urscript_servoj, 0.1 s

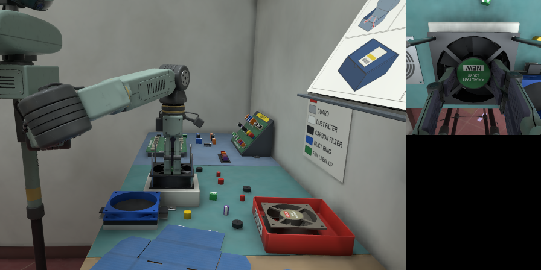R joints 71 103 -69 129 -67 98 62, 568 -19 94, 0 0 -100, 1 -100 0, 54. Torso joints 566. Base. Camera 592 -880 366, 7 98 -21, 100 -6 3
servoj([1.2318, 1.7899, -1.1993, 2.2437, -1.1652, 1.7085, 1.0768])
rq_move(140)
set_torso([0.566])
set_base([0.000, 0.000, 0.0000])

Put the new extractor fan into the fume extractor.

servoj([1.2315, 1.7890, -1.1996, 2.2408, -1.1624, 1.7091, 1.0747])
rq_move(113)
set_base([0.000, 0.000, 0.0002])
